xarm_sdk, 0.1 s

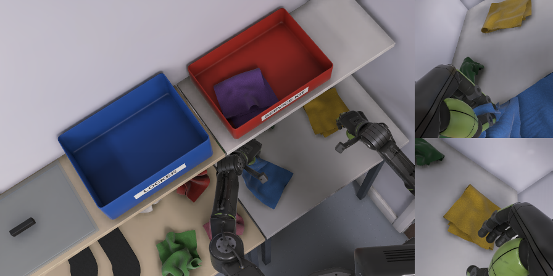R 498 -315 117, 0 0 -100, 98 -19 0, 43, tips 15 18 124, 21 76 126, 4 75 126, -12 76 121, -28 78 109. L 615 -25 78, 2 -4 -100, -46 89 -4, 0, tips 16 -38 124, 22 -53 126, 4 -50 126, -13 -47 121, -28 -49 110. Base. Camera 51 321 1932, 36 -13 -92, -55 -83 -10
right.set_servo_cartesian([498.1, -315.0, 116.5, 180.0, 0.2, 78.8])
right.set_gripper_position(377)
right.move_thumb(15.2, 17.9, 124.5)
right.move_index(21.3, 75.6, 125.7)
right.move_middle(4.0, 75.4, 125.5)
right.move_ring(-12.4, 75.6, 121.4)
right.move_little(-27.6, 77.8, 109.2)
left.set_servo_cartesian([614.9, -25.1, 78.5, -177.7, -0.1, -152.6])
left.set_gripper_position(0)
left.move_thumb(16.2, -38.3, 124.5)
left.move_index(22.5, -52.7, 126.4)
left.move_middle(3.9, -50.5, 125.8)
left.move_ring(-12.6, -47.1, 121.2)
left.move_little(-27.8, -48.9, 109.6)
base.move(0.0, 0.0, 0.0)

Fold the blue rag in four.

right.set_servo_cartesian([498.1, -315.1, 116.6, 180.0, 0.2, 78.9])
right.set_gripper_position(378)
right.move_thumb(15.2, 18.0, 124.5)
right.move_index(20.9, 76.3, 125.2)
right.move_middle(4.0, 74.8, 125.2)
right.move_ring(-12.1, 75.5, 121.2)
left.set_servo_cartesian([633.1, -22.4, 60.9, -177.1, 0.0, -149.6])
left.move_thumb(19.2, -68.6, 109.4)
left.move_index(19.3, -32.9, 117.1)
left.move_middle(4.9, -41.7, 120.3)
left.move_ring(-12.6, -46.9, 121.1)
left.move_little(-27.7, -48.9, 109.6)
base.move(-0.1, 0.0, 0.0)
